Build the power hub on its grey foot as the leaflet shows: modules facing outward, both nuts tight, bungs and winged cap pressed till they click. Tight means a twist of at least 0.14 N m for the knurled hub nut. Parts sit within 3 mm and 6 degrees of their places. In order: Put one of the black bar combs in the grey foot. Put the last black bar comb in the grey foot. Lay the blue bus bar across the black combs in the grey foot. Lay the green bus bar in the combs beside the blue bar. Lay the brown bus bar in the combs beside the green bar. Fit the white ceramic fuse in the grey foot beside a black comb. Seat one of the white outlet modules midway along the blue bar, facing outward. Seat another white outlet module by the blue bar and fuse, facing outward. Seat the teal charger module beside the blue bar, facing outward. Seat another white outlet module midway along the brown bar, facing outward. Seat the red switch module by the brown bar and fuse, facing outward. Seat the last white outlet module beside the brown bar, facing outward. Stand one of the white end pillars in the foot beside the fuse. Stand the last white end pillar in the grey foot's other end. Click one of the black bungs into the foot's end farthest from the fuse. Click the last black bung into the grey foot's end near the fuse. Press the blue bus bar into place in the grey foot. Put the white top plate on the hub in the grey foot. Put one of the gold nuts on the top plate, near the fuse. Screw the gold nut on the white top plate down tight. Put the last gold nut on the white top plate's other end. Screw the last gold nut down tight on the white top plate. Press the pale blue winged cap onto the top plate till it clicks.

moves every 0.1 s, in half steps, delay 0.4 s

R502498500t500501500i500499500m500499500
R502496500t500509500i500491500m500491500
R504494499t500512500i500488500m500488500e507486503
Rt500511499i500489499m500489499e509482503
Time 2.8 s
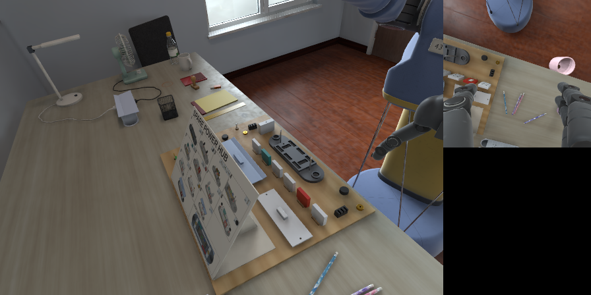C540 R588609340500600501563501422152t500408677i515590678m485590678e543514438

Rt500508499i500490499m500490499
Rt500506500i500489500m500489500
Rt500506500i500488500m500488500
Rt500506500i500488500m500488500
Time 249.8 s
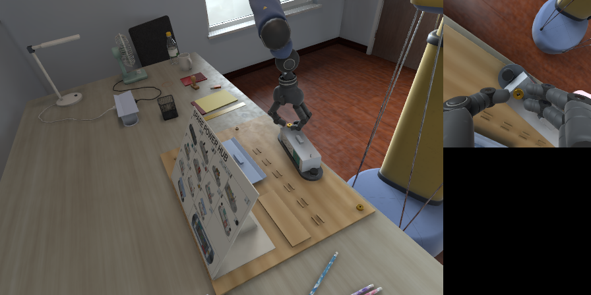C540 R543656452506600498592493460024t500476659i515523660m485522660e518519547

R503496495500394502500
R504498497500394500500
R506498499500394500500e492486475
R504496499500394500500
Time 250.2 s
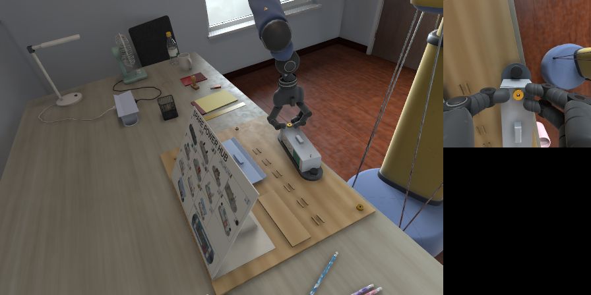C540 R543656452506600502594494535024t500476659i515523660m485522660e516516541

R506496497500394502500
R506498499500396502500
R506498501500398500500e496486486
R504498501500398500500
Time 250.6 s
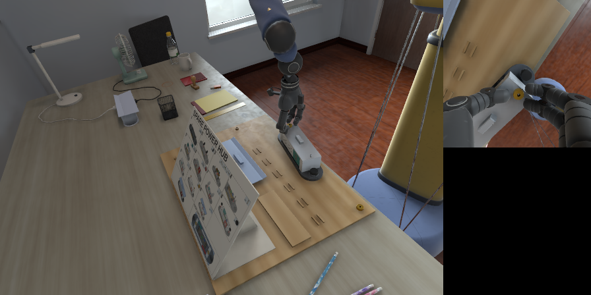C540 R543656452503600505543494590024t500476659i515523660m485522660e514513536

R504496499500398500500
R506498501500402502500e497488496
R504500501498402502500
R504500501500402500500
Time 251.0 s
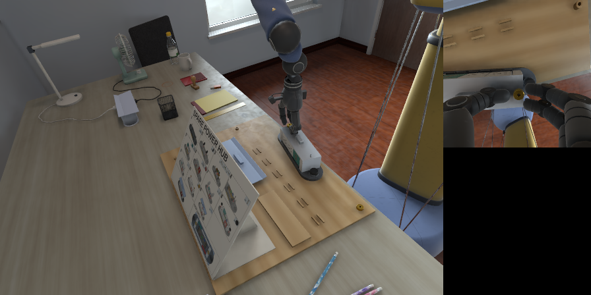C540 R544656452499600505471495595024t500476659i515523660m485522660e513511532

R504500501500420500500e499488506
R504498499500456500500
hold
hold
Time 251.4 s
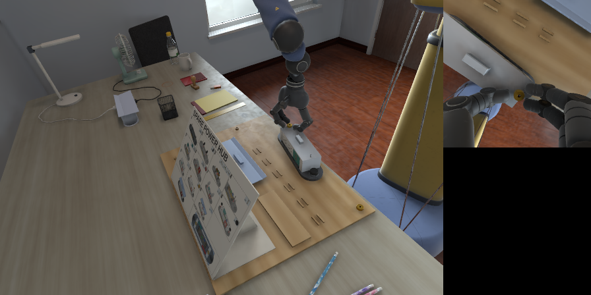C540 R544656452495600503416495553024t500476659i515523660m485522660e512508531

Rt500503500i500497500m500497500
Rt500505500i500495500m500495500
Ri500495500m500495500
Rt500504500i500495500m500495500
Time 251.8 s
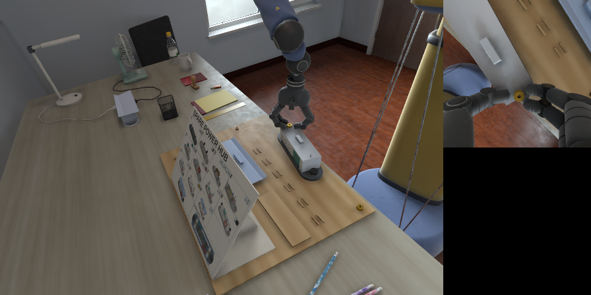C540 R544656452495600502407495536024t500476659i515523660m485522660e512507531

Rt500503500i500495500m500495500
Rt500503500i500495500m500499500
Rt500499500i500495500m500501500
Ri500495500
Rt500501499i500500499m500498499
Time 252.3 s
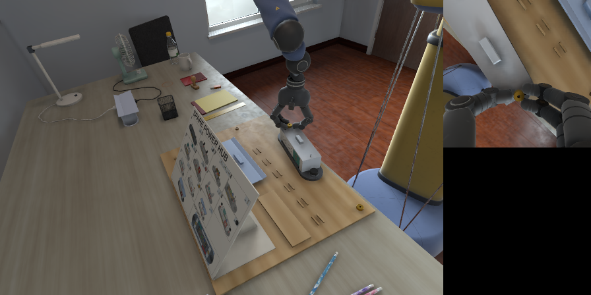C540 R544656452495600502407495536012t500482659i515517660m485517660e512507531

Rt500504498i500499498m500496498
R504498499500504500500t500503499i500500499m500497499
R502498500500534500500t500502499i500499499
R502496498500572500500t500502499m500497499
R502498498500594500500i500498499e503516504
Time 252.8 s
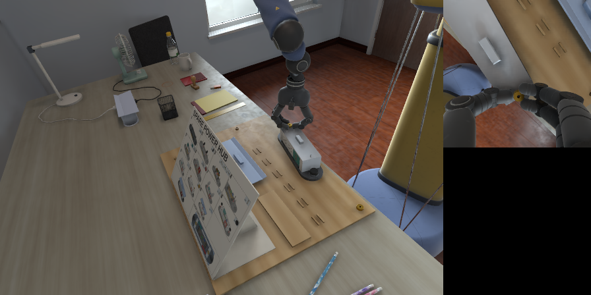C540 R544657452495600502407495536009t500483659i515513660m485516660e512507531

R502498498500600500500t500503498m500496498
R502496498500600500500t500503498
R502498500500602500500t500504498i500497499m500495498e504512510
R502498500502604500500
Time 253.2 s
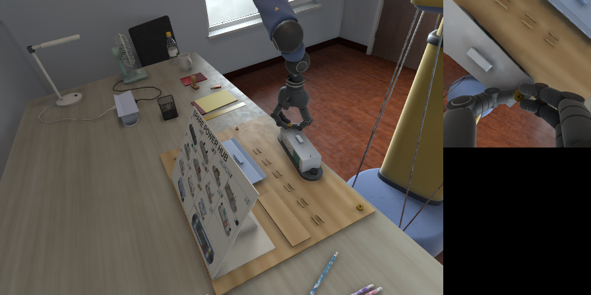C540 R544657452497600504430495571008t500483658i515512659m485516660e512509531

R502496500502606500500
R502496500500606500500t500504498
R502498502500604500500e508514525
R502498502500606500500t500504498
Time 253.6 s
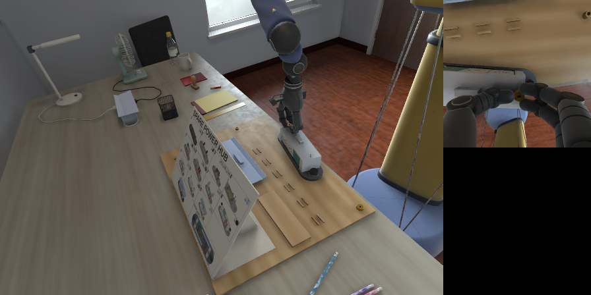C540 R543657451500600506496494600007t500484658i515512659m485515660e513512533

R502498502502606500500
R502498502502604500500e509512529
R502496502500604500500
R504496501500604502500
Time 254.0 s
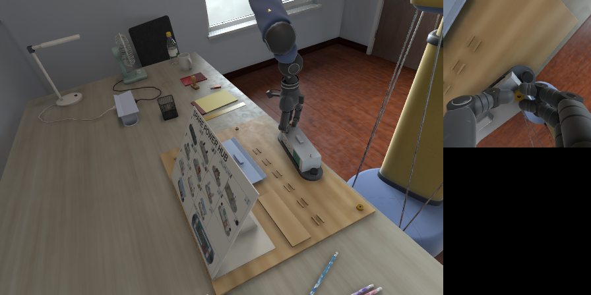C540 R543657452505600504565494575006t500484658i515512659m485514660e514515537

R504498501500604502500e511512531
R504498499500606500500
R504496499500606500500
R504496499500606500500e511510529
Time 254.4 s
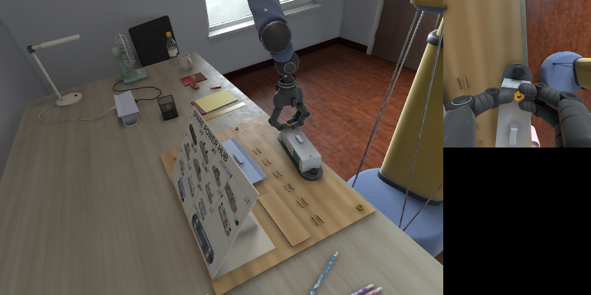C540 R543657452507600501599493510006t500484658i515511659m485514660e517518543

R504498499500602500500
R504496499500602500500
R504496499500600500500
R504496497500598500500e507506515
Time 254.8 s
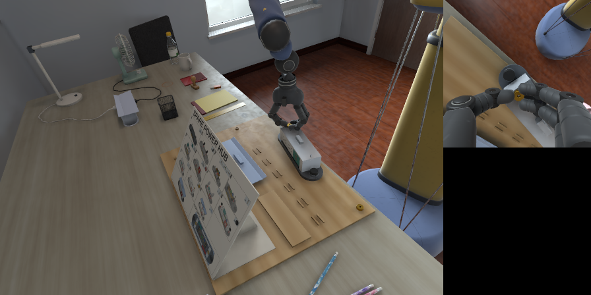C540 R543657453506600497579494439006t500484658i515511659m485514660e519520549

R504498497500596502500
R504496497500596502500
R504496497500596500500
R502498498500594500500e503510506
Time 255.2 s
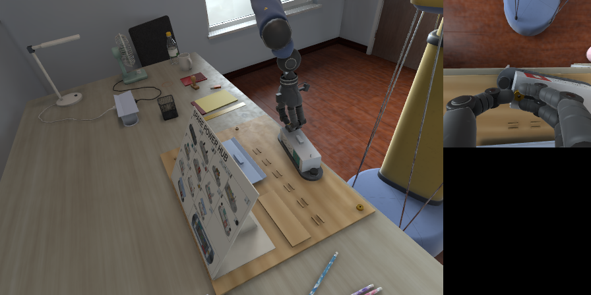C540 R544657453503600495519494402006t500484658i515511659m485514660e521523552

R502496498500594500500
R502496498500594500500
R502498498500594500500e501510494
R502496498502592502500
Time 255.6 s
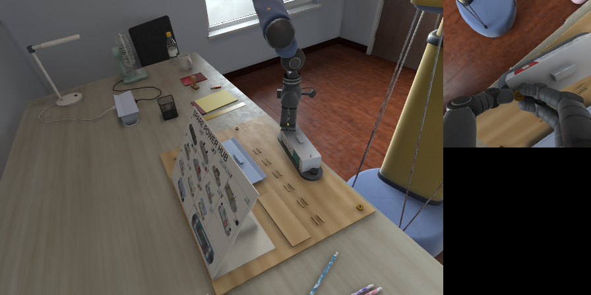C540 R544657453499600495452495412006t500484658i515511659m485514660e522525553

R502496498502570502500
R500498500500532500500
R500496500500508500500
hold
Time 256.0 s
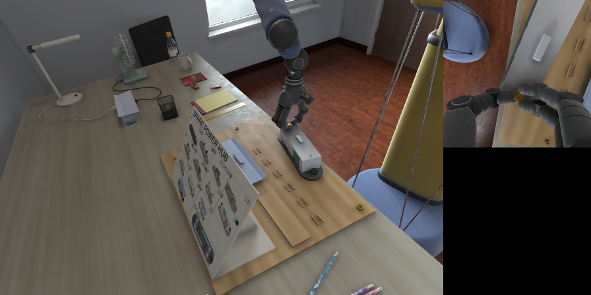C540 R544657452496600497408495461006t500484658i515511659m485514660e521528551

hold
hold
Rt500504498i500499499m500498499
Rt500500499i500503500m500501500
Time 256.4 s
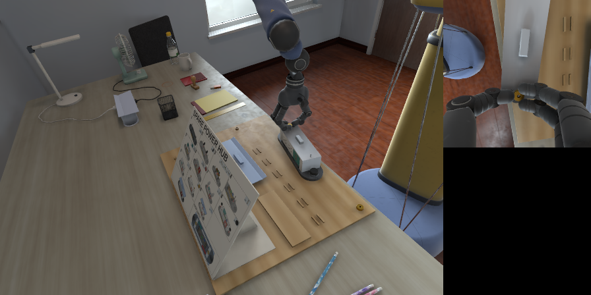C540 R544657452496600498403495476006t500484658i515511659m485514660e521529550

Rt500497500i500507500m500505500
Rt500496500i500508501m500505500
Rt500496500i500507501m500505500
hold
Rt500499500i500501500m500501500
hold
R502496502500476500500
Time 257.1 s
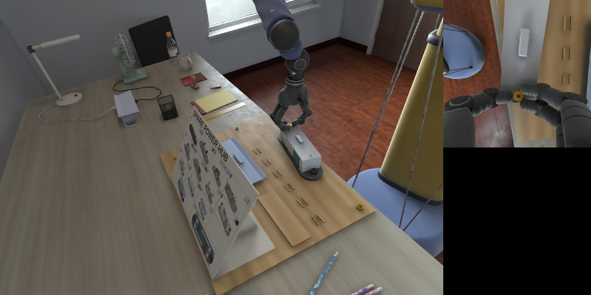C540 R544657452495600498403495475015t500480658i515518660m485518660e521529550

R502494502500440500500t500501500
R502492502500414500500e501484518
R502494502498406500500e500478514
R500496500498406500500
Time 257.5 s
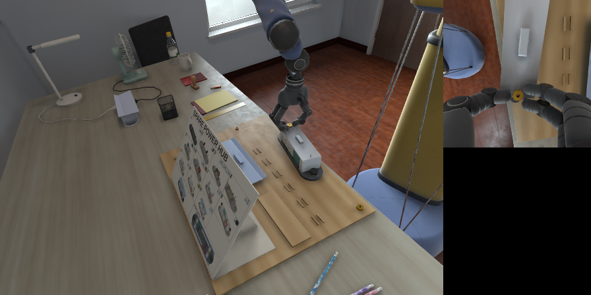C540 R544656452496600498405495469019t500478658i515520660m485520660e522528550

R500498500500406500500
R500496500500406500500
R502496500500406500500e497486505
R500498500500404500500
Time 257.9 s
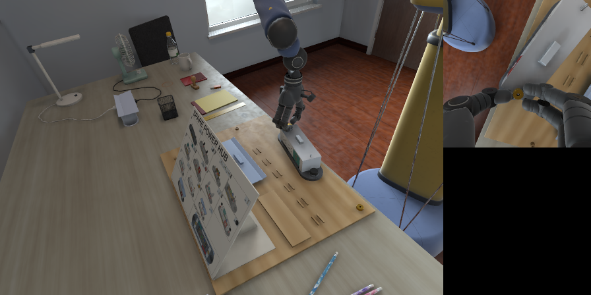C540 R544656452498600495442495419018t500479658i515520660m485520660e521525553

R500498500500402500500
R500496498500400500500e493484493
R502496498500398500500
R502498498500398500500
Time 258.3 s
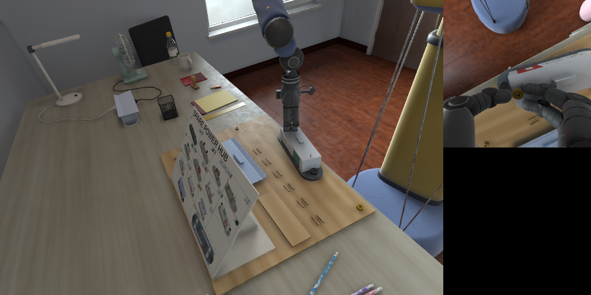C540 R544656453502600495506494400018t500479658i515520660m485520660e521523553

R502498498500398500500e491490483
R502498498500398500500
R501496496500398502500
R504496497500398502500e490488475
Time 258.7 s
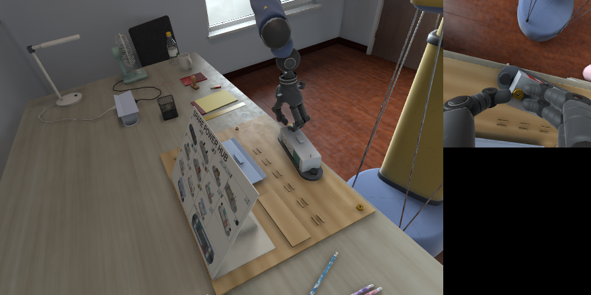C540 R543656452506600496571494430018t500479658i515520660m485520660e519521550

R504496497500396500500
R503496495500392500500e489486469
R504498497500394500500
R504496497500394500500e490484473
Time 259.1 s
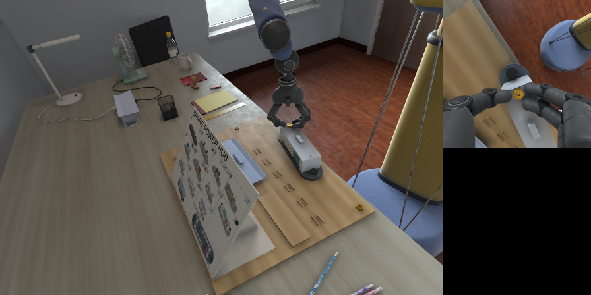C540 R543656452506600500600494496018t500479658i515520660m485520660e517518545

R506498499500392502500
R504498499500394502500
R506498499500394500500e493486481
R506496497500394500500
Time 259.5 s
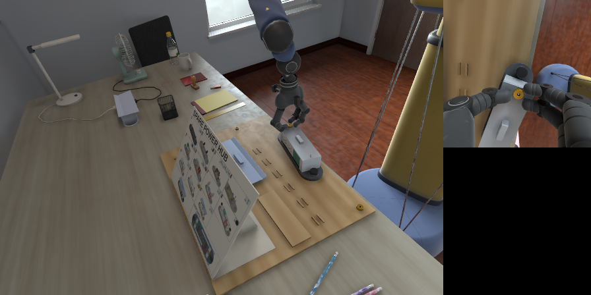C540 R543656452505600504574493567018t500479658i515520660m485520660e515515538

R504496499500396500500
R506498501500396500500e497488492
R506498501498398500500
R504498499498400502500
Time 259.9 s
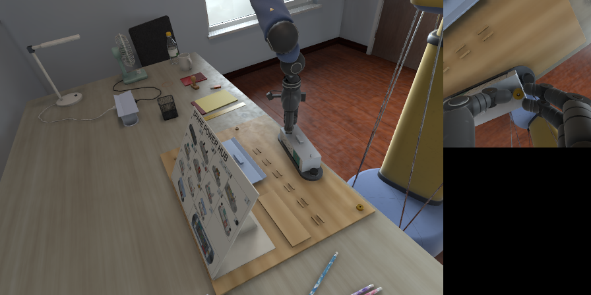C540 R544656451501600506507494600018t500479658i515520660m485520660e513513533

R505500503500404502500e498486498
R504500501500404500500
R502500500500418500500
R504500501500452500500
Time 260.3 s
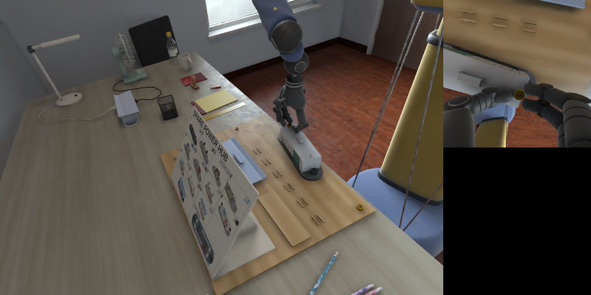C540 R544656452497600504438495578018t500479658i515520660m485520660e513510532

hold
hold
hold
Rt500504500i500495500m500495500
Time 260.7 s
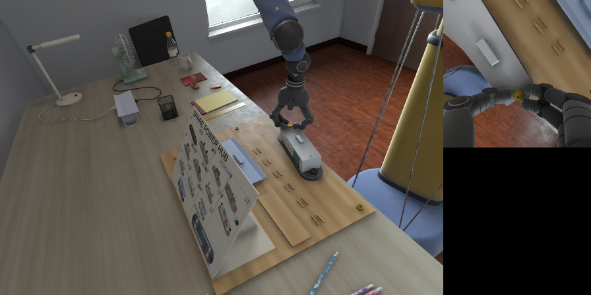C540 R544657452495600502406495534018t500479658i515520660m485520660e512508532

hold
Rt500504500i500495500
Rt500503500i500495500m500501500
Rt500498500i500495500m500501500
Rt500499500i500500499m500499500
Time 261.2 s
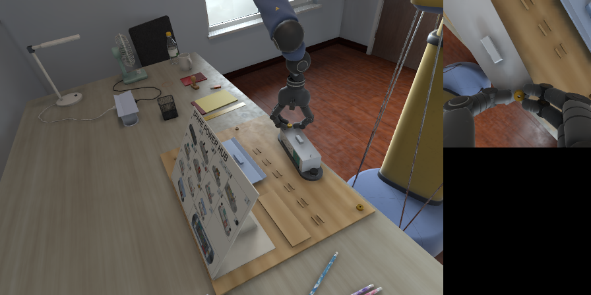C540 R544657452495600502406495533014t500481658i515518660m485517660e512508532

Rt500501499i500500499m500497499
Ri500499499
R502496500500514500500i500499499
R502496498500550500500t500502499i500498499m500497499
R502498498500582500500e502512500
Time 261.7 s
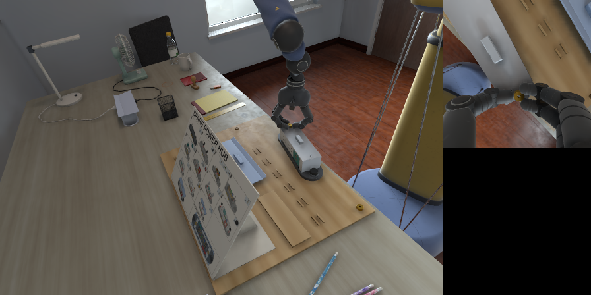C540 R544657452495600502406495533010t500482658i515514660m485516660e512508532

R502498498500596500500t500503499
R502496498500600500500t500503499i500498500m500497499
R502498500500600500500i500498499e503512506
R502498500502602500500t500503498
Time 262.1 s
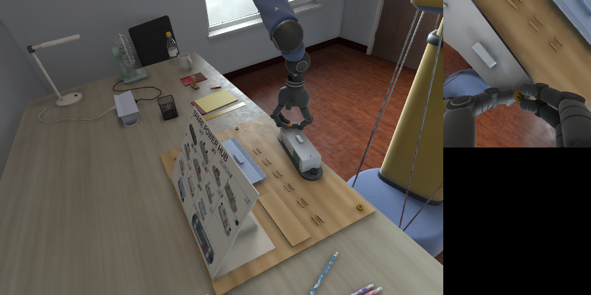C540 R544657452496600503421495561008t500483658i515512659m485515660e512509532

R502498500502602500500t500504499i500497499m500496499
R502498502500604500500
R502498502500602500500m500496498e507514521
R502498502502604500500t500504498i500496499m500496498
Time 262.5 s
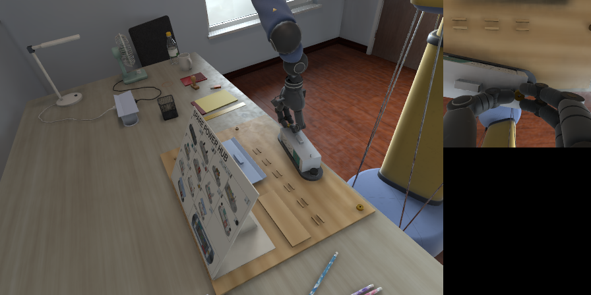C540 R543657451499600505481495598007t500484658i515512659m485515660e513512532

R504498501502606500500i500497499
R504498501500608500500e511516531
R504498501500608502500
R504498501500608502500
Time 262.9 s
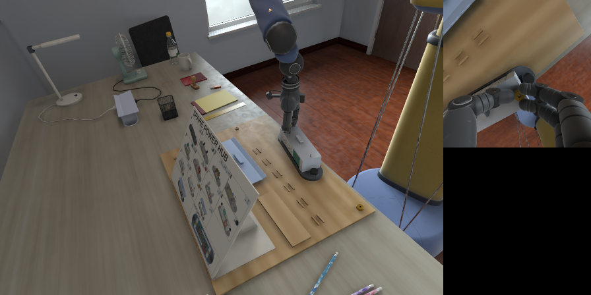C540 R543656452504600505552494585006t500485658i515511659m485514660e514515536

R504498499500606500500e511512533
R504498499500606500500
R504498499500604500500
R504498499500602500500e511510529
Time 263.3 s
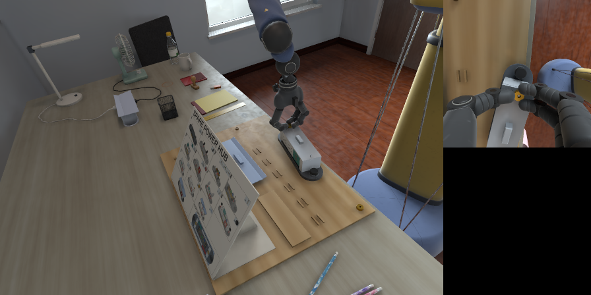C540 R543656452506600502597494524005t500485658i515511659m485514660e516518542

R504498499500602500500
R504498499500604500500
R504498497500602502500e510512523
R504496497500602502500
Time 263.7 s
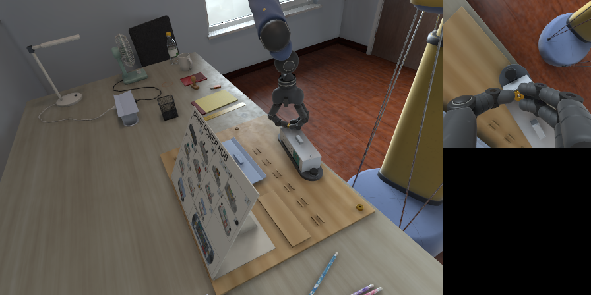C540 R543657453506600498587493451005t500485658i515511659m485514660e519520548

R504498497500600500500
R504498497498598500500e506506513
R502498498500596500500
R502498498500596500500
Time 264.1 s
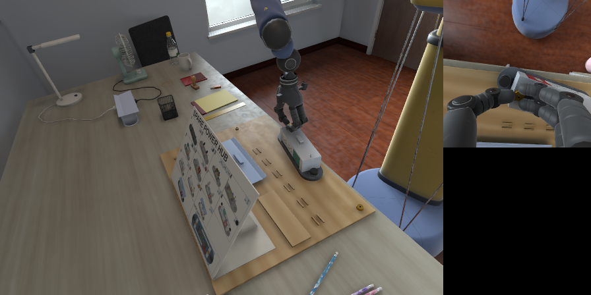C540 R544657453503600495532495405005t500485658i515511659m485514660e520523552

R502498498500594500500
R502496498500594502500e502510498
R502498498500594502500
R502498498500594500500
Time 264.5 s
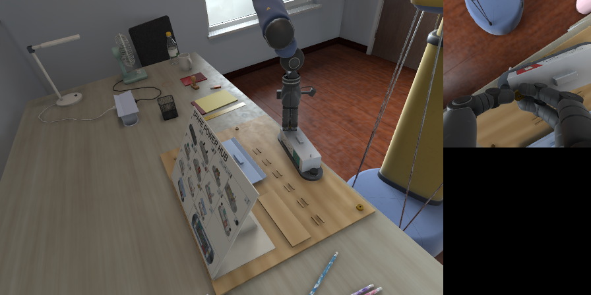C540 R544657453500600495463495407005t500485658i515511659m485514660e521525553

R502496498500588500500
R500498500500560500500
R500498500
hold
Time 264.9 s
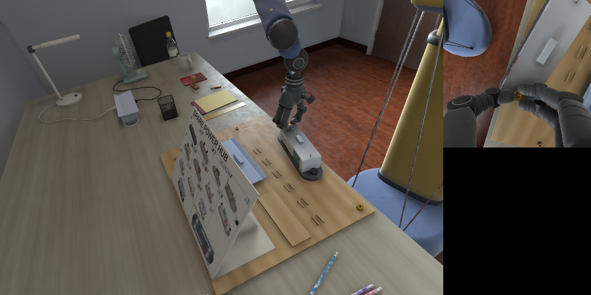C540 R544657452496600496413495451005t500485658i515511659m485514660e522528552

R500496502500500502500
hold
hold
Rt500504498i500499500m500497499
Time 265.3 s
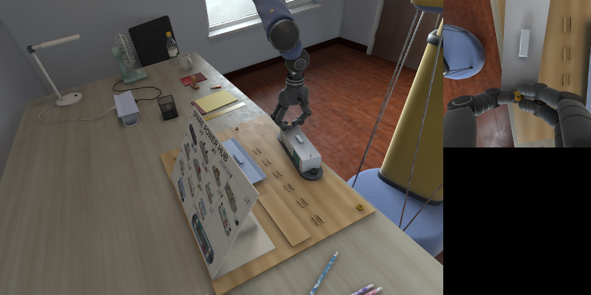C540 R544657452496600498403495475005t500485658i515511659m485514660e522530551

Rt500501500m500499500
Rt500499500i500501500m500501500
Rt500498500i500502500m500502500
Rt500497500i500504500m500504500
Rt500496500i500505500m500505500
Rm500503500
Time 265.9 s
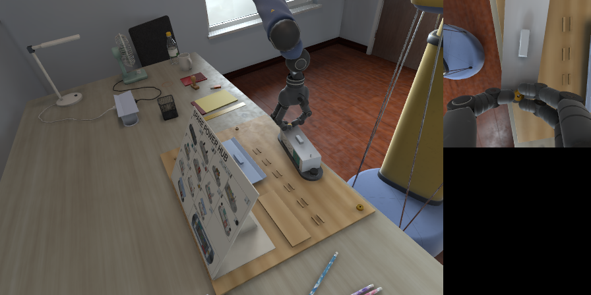C540 R544656452495600498403495476007t500484659i515511659m485514660e522530551

Ri500503500
Ri500503500
hold
R502498500500496500500i500502501e498492500
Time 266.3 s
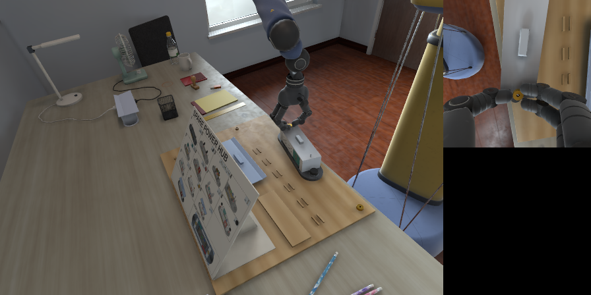C540 R544656452495600498403495475015t500479659i515515659m485519660e522529551

R502496500500466500500
R502492500500430500500
R502492502500410500500
R500494502500406500500e500482514
R500496500500406500500
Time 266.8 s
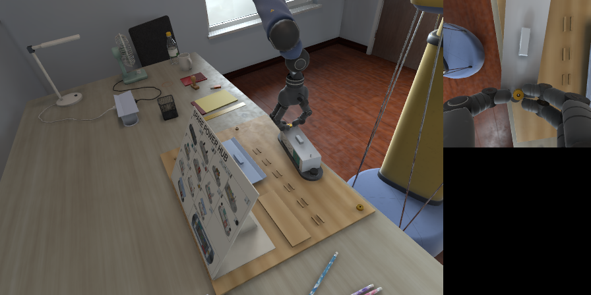C540 R544656452495600497406495466018t500479658i515519660m485519660e522528551

R500496498500408500500
R502498500500406500500e497484507
R500498500500404500500
R500496500500402500500
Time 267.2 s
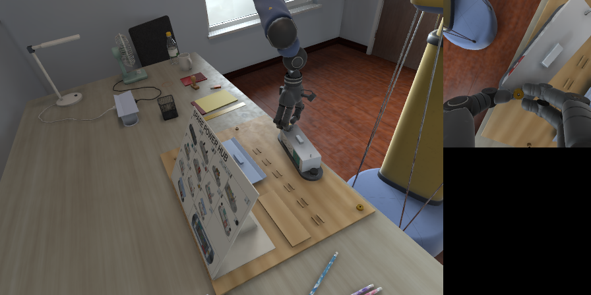C540 R544656452498600495446495416018t500479658i515519660m485519660e521525553

R502498500500402500500
R500496498498400500500e495486493
R500496498500398500500
R500496498500398500500
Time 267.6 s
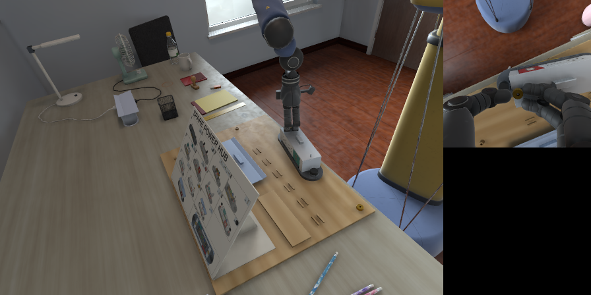C540 R544656452502600495512494401018t500479658i515519660m485519660e521523553

R501498496500398500500e491490479
R502498498500398502500
R504498497500396502500
R504496497500394500500e490488473
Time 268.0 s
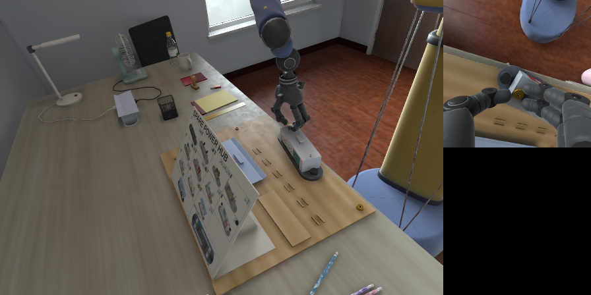C540 R543656452506600497575493435018t500479658i515519660m485519660e519521550

R504498497500396500500
R501496496500396502500
R504498497500398502500e489486471
R504496497500396500500
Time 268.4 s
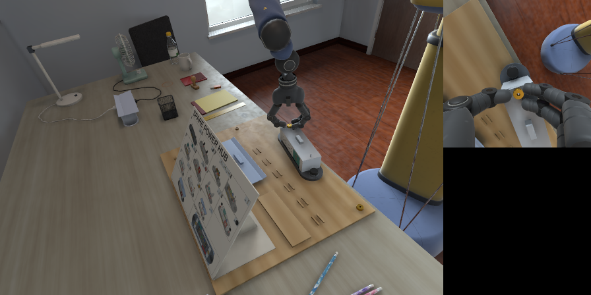C540 R543656452507600501600493504018t500479658i515519660m485519660e517518544

R506496497500396500500
R506496499500396500500
R506496499500396502500e493486479
R506498499500396502500
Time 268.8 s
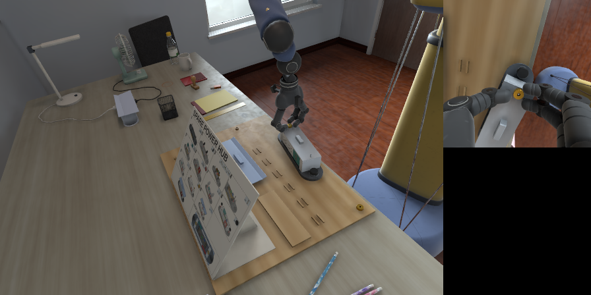C540 R543656452505600504570494571018t500479658i515519660m485519660e515515538

R504498497500396500500
R506498501500396500500e497486492
R506498501500400500500
R504498501498400502500
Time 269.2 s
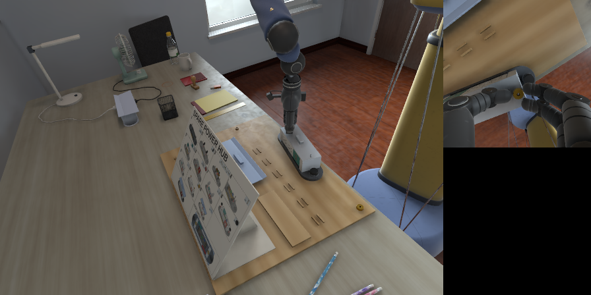C540 R544656451500600506503494600018t500479658i515519660m485519660e513513534

R504500501500402500500
R504500501500406500500e499486504
R504500499500436500500
R502498500500472500500
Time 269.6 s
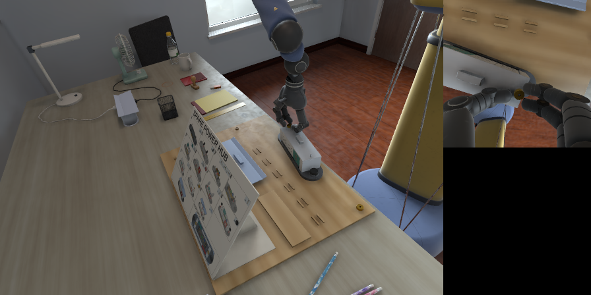C540 R544656451497600504435495576018t500479658i515519660m485519660e513510532

R504498501500494500500
hold
Rt500503500i500498500m500497500
Rt500506500i500495500m500495500
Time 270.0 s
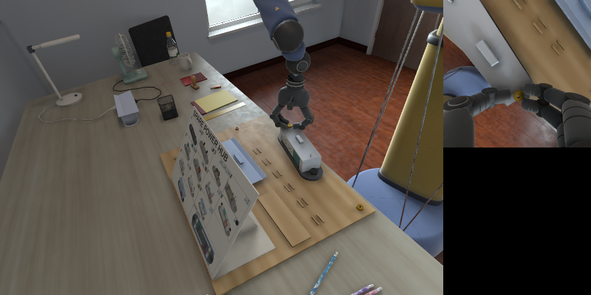C540 R544657452495600502408495539018t500479658i515519660m485519660e512508532

Rm500495500
Rt500504500i500495500m500500499
Rt500499500i500499500m500499499
Rt500500499i500499499m500497499
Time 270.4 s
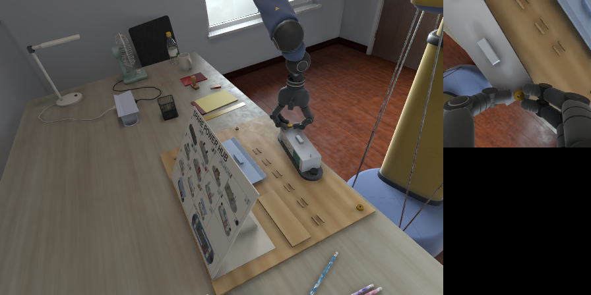C540 R544657452495600502408495539013t500482659i515517660m485517661e512508532

Rt500502498i500498498m500495498
hold
R502496500500502500500t500503499i500498499
R502496498500532500500t500503499
R502498498500568500500
R502498498500590500500i500498499m500496498e502514502
R500498498500598500500t500503498i500497499
